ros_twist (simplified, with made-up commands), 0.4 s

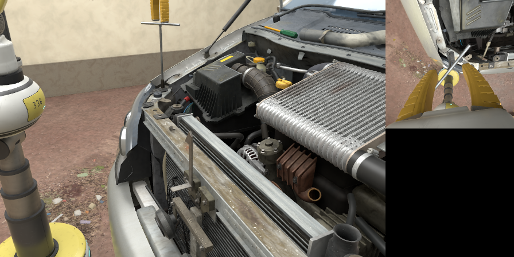R 617 194 1312, 0 0 -100, 50 -87 0, 65. Camera 755 -1155 1480, -1 90 -43, 100 1 0

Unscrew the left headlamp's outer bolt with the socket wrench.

twist: {linear: {x: 0.000, y: 0.000, z: 0.000}, angular: {x: 0.00, y: -0.02, z: -2.05}}
gripper: {position: 0.064}
